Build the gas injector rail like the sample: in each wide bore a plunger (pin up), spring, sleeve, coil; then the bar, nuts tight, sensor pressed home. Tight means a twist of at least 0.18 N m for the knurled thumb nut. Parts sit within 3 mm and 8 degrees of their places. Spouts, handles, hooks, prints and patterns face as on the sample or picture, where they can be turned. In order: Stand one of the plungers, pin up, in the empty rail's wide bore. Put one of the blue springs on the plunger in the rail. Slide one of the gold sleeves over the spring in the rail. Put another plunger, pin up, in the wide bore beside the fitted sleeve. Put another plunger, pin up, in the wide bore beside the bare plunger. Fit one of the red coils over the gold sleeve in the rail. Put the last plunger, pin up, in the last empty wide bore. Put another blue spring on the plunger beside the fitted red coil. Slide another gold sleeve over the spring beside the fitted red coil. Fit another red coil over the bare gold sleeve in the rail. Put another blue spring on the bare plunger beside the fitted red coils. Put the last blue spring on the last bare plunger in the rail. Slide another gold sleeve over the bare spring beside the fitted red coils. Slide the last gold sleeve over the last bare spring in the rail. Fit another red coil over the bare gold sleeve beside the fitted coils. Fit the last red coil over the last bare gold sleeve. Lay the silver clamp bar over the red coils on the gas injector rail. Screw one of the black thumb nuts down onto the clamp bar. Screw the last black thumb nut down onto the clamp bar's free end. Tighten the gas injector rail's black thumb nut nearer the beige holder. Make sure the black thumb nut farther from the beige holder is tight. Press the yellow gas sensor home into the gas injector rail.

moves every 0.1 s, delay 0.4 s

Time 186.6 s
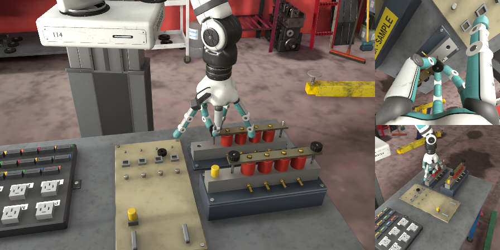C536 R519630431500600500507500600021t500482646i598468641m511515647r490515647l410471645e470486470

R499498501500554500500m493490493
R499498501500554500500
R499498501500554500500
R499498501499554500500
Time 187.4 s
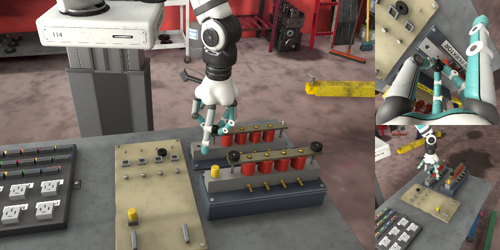C536 R519630430500600500600500491020t500482647i598468641m512515647r490515646l410471645e470486470

R500498501500553500500
R500498501500553499500
R500498500500554499500
R499498500500554500500
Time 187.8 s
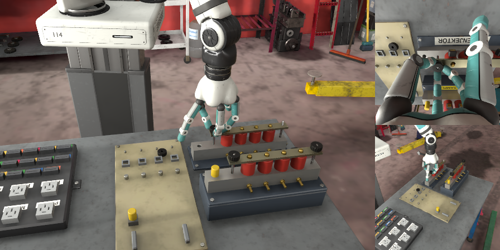C536 R518630430500600500564500423020t500482647i598468641m512515647r490514646l410471645e470486470

R500498500499553500500
R500498500499553500500
R499498500500554500500m496491495r506493495
R499498500500554499500
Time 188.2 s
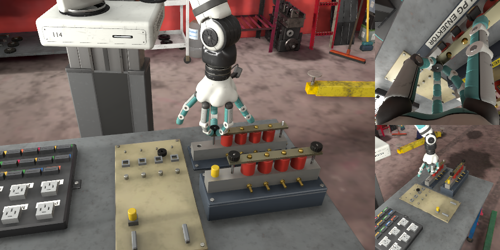C536 R519630431500600500490500401020t500481647i598468641m510515647r489514647l410471645e470486470

R500498500499553499500
R500498500500553500500
R500498500500554500500
R499498499500553500500
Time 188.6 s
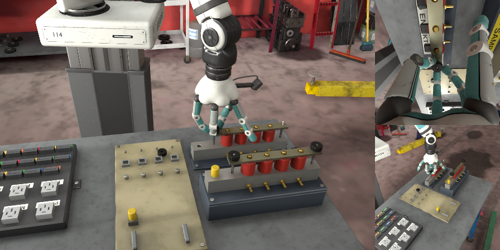C536 R518630431499600500422500437020t500481647i598468641m510515647r489514647l411471645e470486470

R499497500499538500500
R499497500499517500500
hold
hold
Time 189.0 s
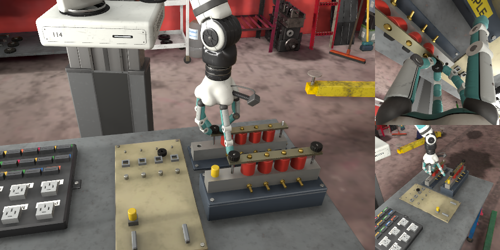C536 R519630431500600500400500501020t500482647i598468641m511515647r489514647l411471645e470486470

Rt500507496i501500499m497494497r504495497
Rt500502499i501500500m499499499r501499499
Rt500499500m500501500r500501500
hold
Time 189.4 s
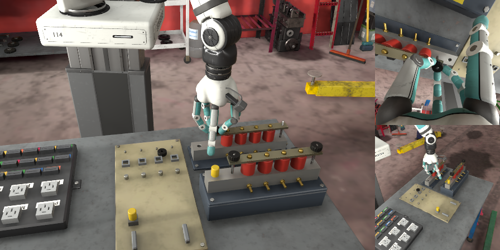C536 R519630431500600500411500545021t500482647i598468641m511515647r489515647l411471645e470486470

Rt500499500m501500500r500500499
Rt500499500i499500501m501501500
Rt500496500m503503500r498502500
Rt500493500i506498496m504505500r496506500l490497495
Rt500495500i510497492l485495491
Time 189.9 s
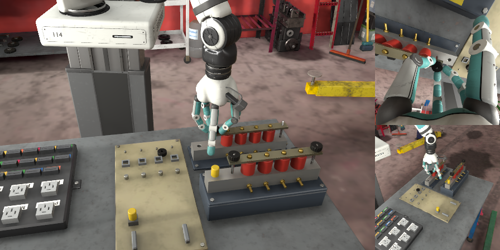C536 R519629430500600500410500544025t500480647i598468641m511516647r488517647l411471645e470486470

R499499501r498503500l484495489
Ri507498494l487496490
Ri507498494m500501500l491497493
Rm500500499l494498495
hold
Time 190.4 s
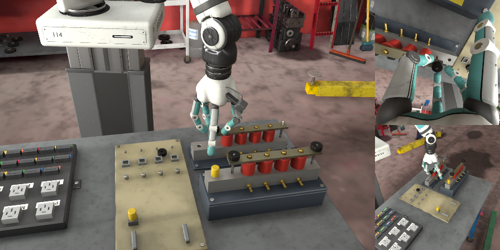C536 R519629430500600500410500544036t500474647i604466637m515521647r484521647l400467639e470486470

R499497501i502499498
R499494501
R499489501500499500500t500502500m499498500r502498500
R497480501500496500500t500504498i499500500m499498499r502497498
